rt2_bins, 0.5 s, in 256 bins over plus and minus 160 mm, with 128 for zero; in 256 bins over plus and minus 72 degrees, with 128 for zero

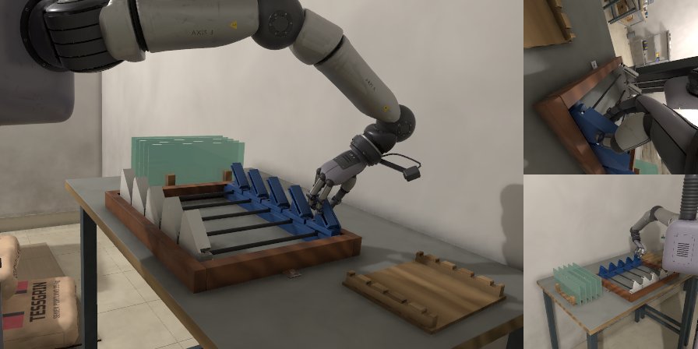R 389 -428 878, 17 37 -91, -91 41 -1, 19, tips 12 23 104, 20 55 105, 5 56 105, -8 36 47. Base. Camera -373 -753 1113, 83 51 -22, 54 -84 7

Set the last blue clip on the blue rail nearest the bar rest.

0 128 128 128 128 128 128 182 127 117 130 129 134 129 128 133 129 128 128 128 128 128 128
